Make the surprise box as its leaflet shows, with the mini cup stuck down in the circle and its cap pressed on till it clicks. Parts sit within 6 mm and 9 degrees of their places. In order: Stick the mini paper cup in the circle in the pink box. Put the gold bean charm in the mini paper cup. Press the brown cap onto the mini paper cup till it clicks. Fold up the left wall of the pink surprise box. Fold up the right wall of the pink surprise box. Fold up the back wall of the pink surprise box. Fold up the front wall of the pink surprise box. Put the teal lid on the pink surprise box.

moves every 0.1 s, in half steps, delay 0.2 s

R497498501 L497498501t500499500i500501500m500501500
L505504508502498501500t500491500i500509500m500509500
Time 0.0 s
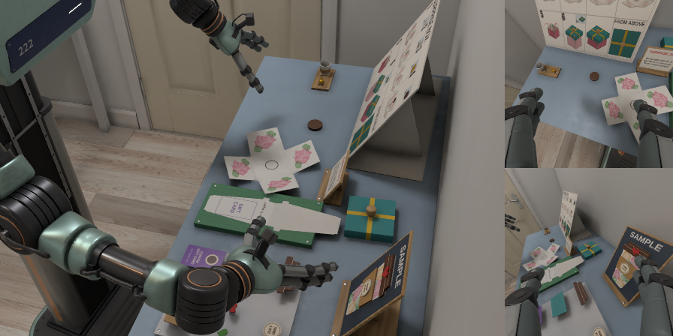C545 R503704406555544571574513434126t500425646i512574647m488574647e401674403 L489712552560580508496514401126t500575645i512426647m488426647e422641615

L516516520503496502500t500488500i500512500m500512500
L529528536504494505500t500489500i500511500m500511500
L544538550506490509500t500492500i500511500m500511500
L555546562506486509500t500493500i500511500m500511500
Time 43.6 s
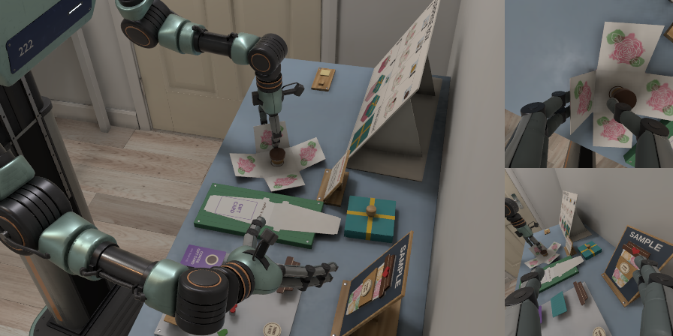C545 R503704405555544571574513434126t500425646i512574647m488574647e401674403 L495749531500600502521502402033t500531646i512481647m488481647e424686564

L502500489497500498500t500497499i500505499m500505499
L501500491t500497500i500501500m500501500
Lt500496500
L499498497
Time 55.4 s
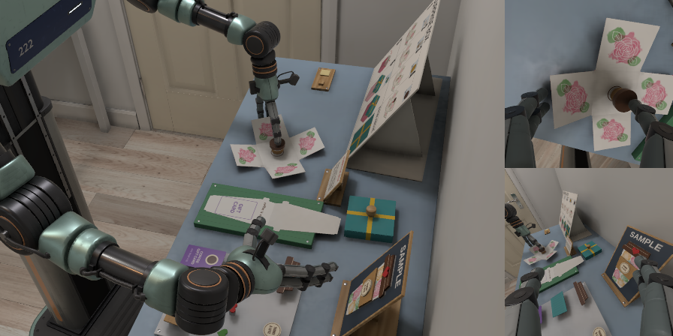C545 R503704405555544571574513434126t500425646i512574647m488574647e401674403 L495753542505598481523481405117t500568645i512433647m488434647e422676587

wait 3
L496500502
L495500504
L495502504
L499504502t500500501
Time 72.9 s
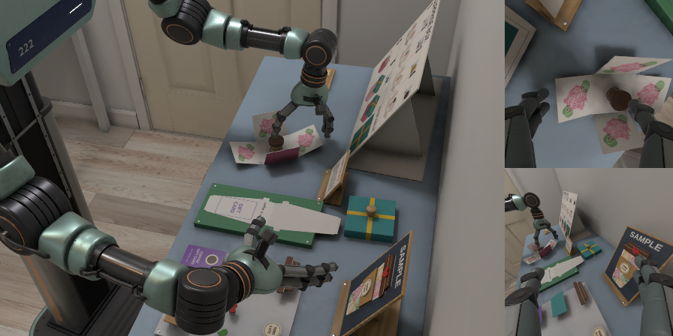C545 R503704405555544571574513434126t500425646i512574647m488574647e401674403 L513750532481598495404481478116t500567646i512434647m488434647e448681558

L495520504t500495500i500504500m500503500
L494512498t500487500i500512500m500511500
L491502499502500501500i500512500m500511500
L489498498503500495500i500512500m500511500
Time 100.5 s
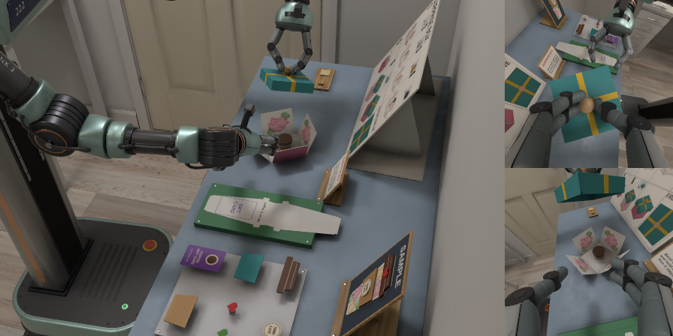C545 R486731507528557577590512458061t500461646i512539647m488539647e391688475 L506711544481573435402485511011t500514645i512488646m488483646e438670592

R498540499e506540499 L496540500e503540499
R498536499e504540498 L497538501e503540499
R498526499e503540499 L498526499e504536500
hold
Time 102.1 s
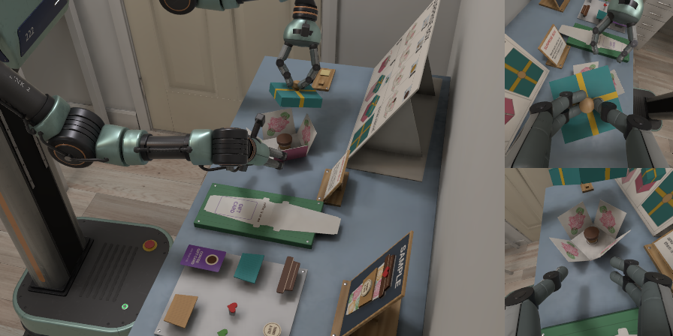C545 R490742506524571567590510457061t500461646i512539647m488539647e396700478 L511722547482577439402487512011t500514645i512488646m488483646e442679591

R498500499
R498512499 L497510501501500498500
R498526499 L496524500
R498534499 L497534498
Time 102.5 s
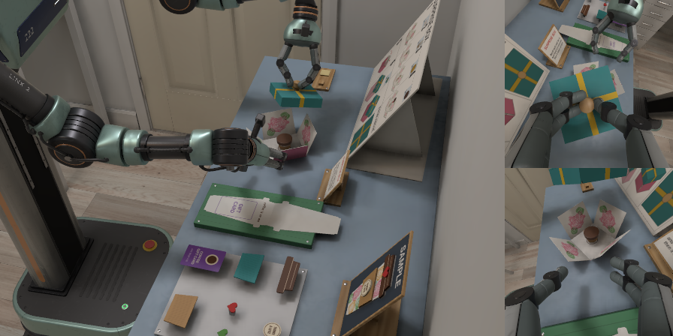C545 R490743506524571567590510457061t500461646i512539647m488539647e396699478 L512723547483578439401487511011t500514645i512488646m488483646e442679591

R498534499 L497536498
R499528502 L497534498
R503518507 L494530494
R510508521 L490518486
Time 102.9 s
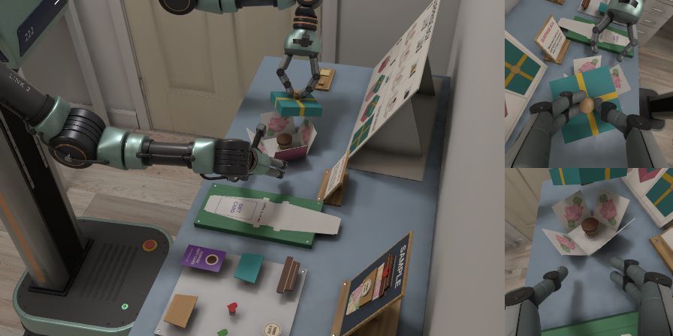C545 R490750506524570567590510458061t500461646i512539647m488539647e397699477 L511731547483578440402487512011t500514645i512488646m488483646e442679590

R517502533 L484506480
R521498537 L482498476
R518498535 L482496476
R515498531 L481494474
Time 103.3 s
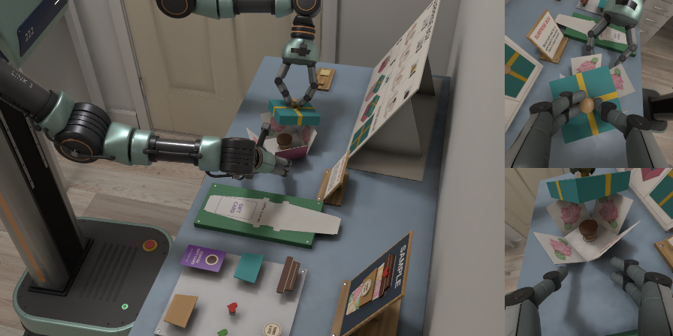C545 R493752511524570567590510458061t500461646i512539647m488539647e400697479 L510734544483578440401487512011t500514645i512488646m488483646e441681589

R511498524497500501500 L480492473
R510496521 L478490471
R510496518500500500500 L480490473
R509498515 L483494475503500499500
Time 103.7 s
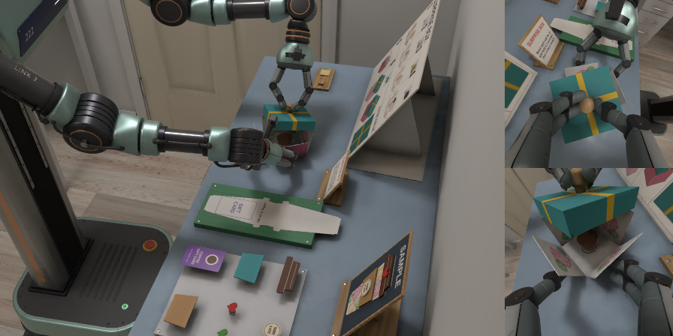C545 R497752517523571566590510458061t500461646i512539647m488539647e404694482 L506733538483578440401487511011t500514645i512488646m488483646e437684586

R507498514 L485498479507500497500
R503498509 L488502482513500492500
R500496504 L488504485519500489500
L486508484523500486500
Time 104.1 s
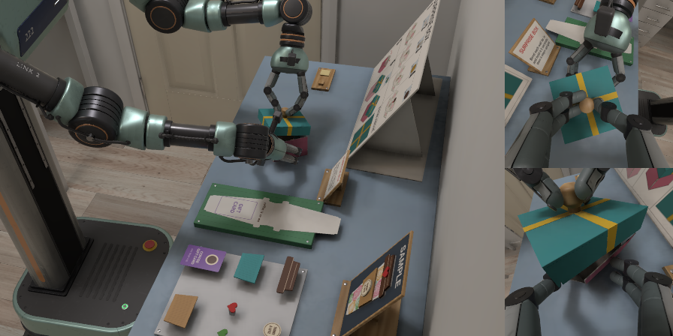C545 R499752520523571566590510458061t500461646i512539647m488539647e408690483 L503733533485581444401490511011t500514645i512488646m488483646e433688582

L488508482527500484500
L488508485527500484500
R497498498 L492506487524500485500
R492498490 L497506498515500491500
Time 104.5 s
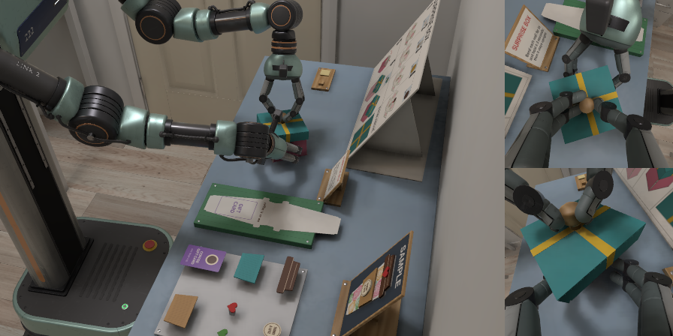C545 R499752520523571566590510458061t500461646i512539647m488539647e408690483 L501735531495591459400499509011t500514645i512488646m488483646e427692574

R486498481 L503502507
R477496469 L504504512
R473492461 L502508508
R472486455 L500510504
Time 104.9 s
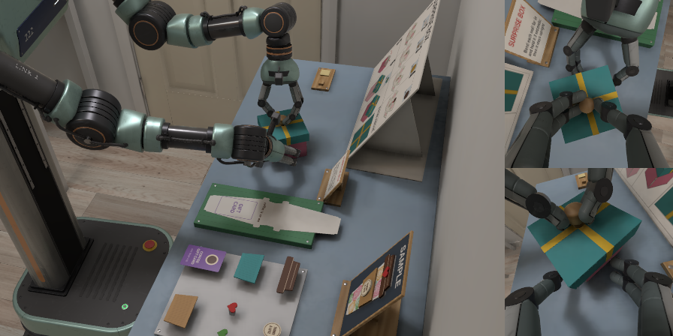C545 R497752517523571566590510458061t500460646i512539647m488539647e405693482 L502736531499594466400502510011t500514645i512488646m488483646e426692572

R474476459 L497510501
R477470466 L498508499
R482468476
R490480486 L499504502
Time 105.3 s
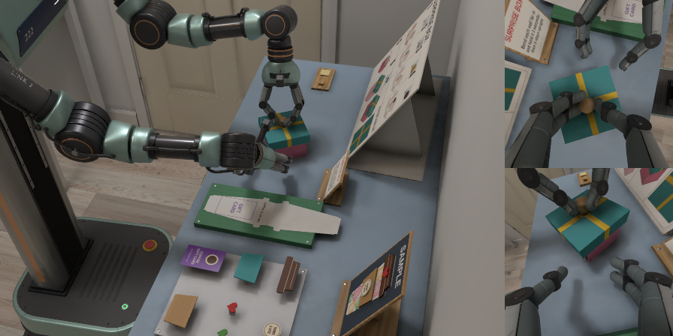C545 R492749509524571566590510457061t500460646i512539647m488539647e400697480 L502739532498594466400502510011t500514645i512488646m488483646e426692572

hold
hold
hold
R499498502
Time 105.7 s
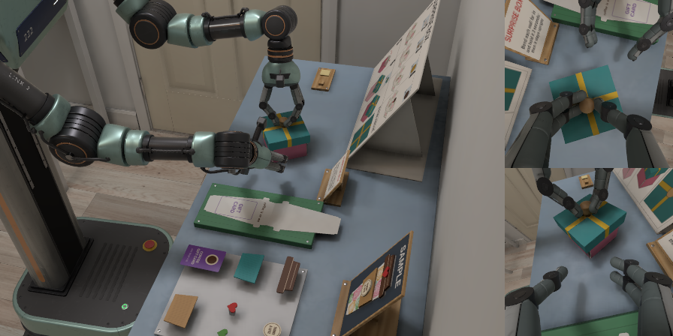C545 R490745506523571566590510458061t500460646i512539647m488539647e397699478 L502739532499594465400502510011t500514645i512489646m488483646e426692573

hold
R496494500
R489486495 L499504502
R483480489 L501502503
R482478488
R482476488 Lt500494498i500504499m500507498
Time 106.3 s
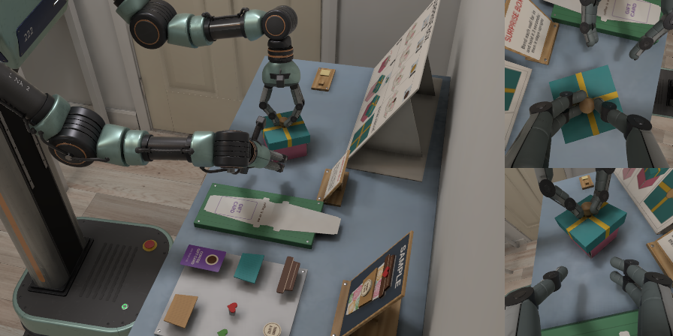C545 R489744506523571566590510458061t500460646i512539647m488539647e397699478 L502739532499594465400502510011t500514645i512489646m488483646e426692573

R482476491 L499502502t500501500i500501500m500501500
R482478491 L499500502t500501500i500498500m500499500
R482478491 L499498502t500502500i500497500m500497500
R482478488 L496486502t500503500i500496500m500496500
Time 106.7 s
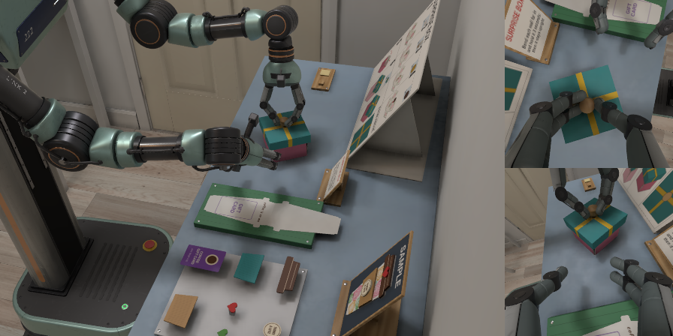C545 R485739503524571566590510457061t500460646i512539647m488539647e392702477 L502739532499594465400502510013t500516645i512488646m488483646e427692573

R482476488 L496464502t500509500i500490500m500491500
R482478491 L496448507t500512500i500487500m500490500
R482478491 L494438517t500509500m500494501
R485484493 L491442537i500494501
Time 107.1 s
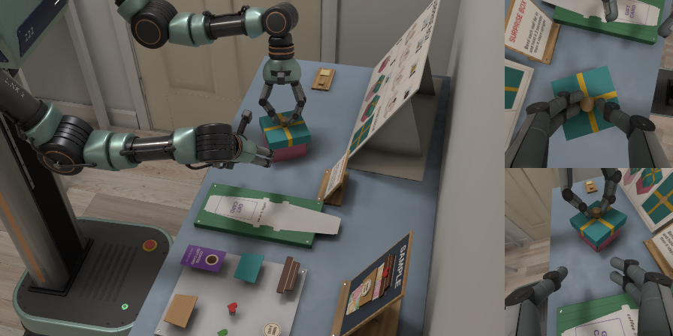C545 R482735501524571566590510457061t500460646i512539647m488539647e390703476 L502734532499594466400502509026t500522645i512481646m488477646e427691573

L489448555
L488456559
R499498502 L488466547
L492478531
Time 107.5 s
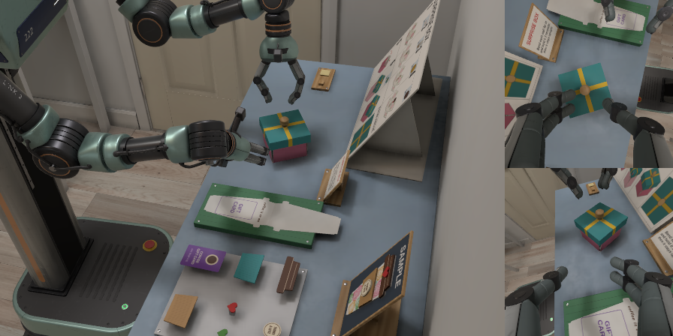C545 R480732500524571566590510458061t500460646i512539647m488539647e389704476 L501724539499594466400502509039t500528645i512473647m488472647e427692576

L496490514
hold
hold
hold
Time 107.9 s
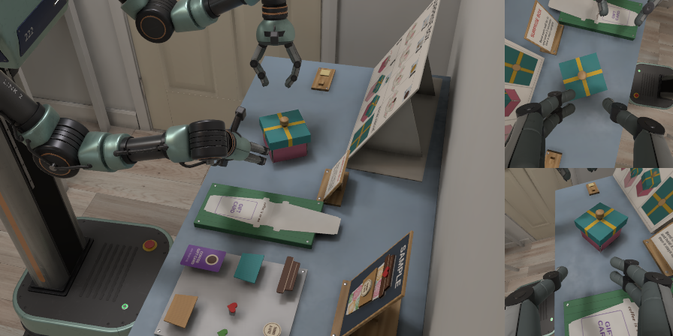C545 R480732500523571566590510458061t500460646i512539647m488539647e389704475 L500719546499594465400502509039t500529645i512473647m488472647e428693581

hold
hold
hold
hold
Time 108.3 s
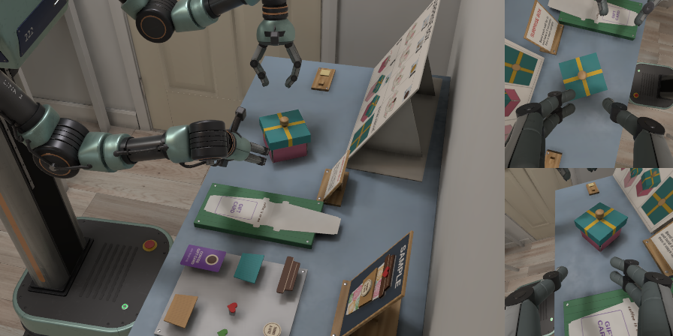C545 R480732500523571566590510458061t500460646i512539647m488539647e389704475 L500719546498594466400502510039t500529645i512473647m488472647e428693581

hold
hold
hold
hold
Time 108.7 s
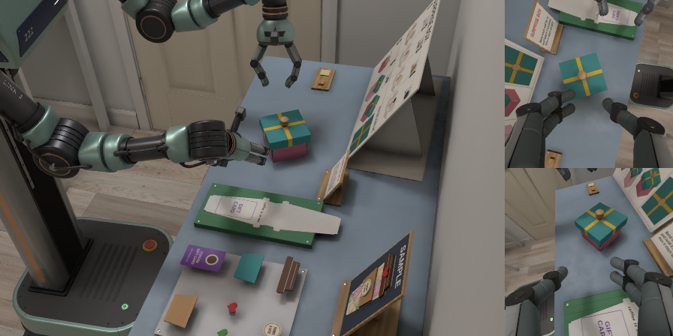C545 R480732500523571566590510458061t500460646i512539647m488539647e389704475 L500719546498594466400502510039t500529645i512473647m488472647e428693581

done
